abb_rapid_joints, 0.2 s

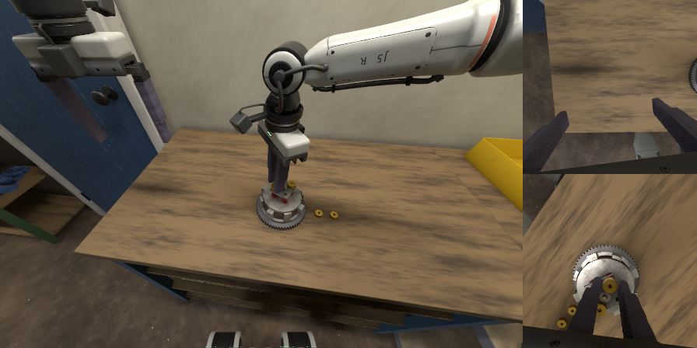R joints 117 16 -112 93 -64 76 136, 446 -38 120, 0 0 -100, 92 39 0, 26. L joints 139 42 -125 90 -56 93 -143, 463 269 252, 0 0 -100, 0 -100 0, 128. Torso joints 306. Base. Head 0 46. Camera 151 0 456, 70 0 -72, 0 -100 0
T_ROB_R: MoveAbsJ [116.9,15.6,-111.5,92.7,-64.0,76.3,136.2], vmax, fine, tool0;
T_ROB_R: g_MoveTo 26.4;
T_ROB_L: MoveAbsJ [139.5,42.3,-124.9,90.0,-55.8,92.7,-142.6], vmax, fine, tool0;
T_ROB_L: g_MoveTo 128.0;
Set_torso [305.6];
Set_base [0.0,0.0,0.0];
Set_head [0.0,45.8];

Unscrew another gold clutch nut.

T_ROB_R: MoveAbsJ [119.7,14.0,-115.2,92.4,-60.8,73.9,162.3], vmax, fine, tool0;
T_ROB_R: g_MoveTo 0.4;
T_ROB_L: MoveAbsJ [139.4,42.3,-124.9,90.0,-55.8,92.6,-142.6], vmax, fine, tool0;
Set_head [0.0,45.6];
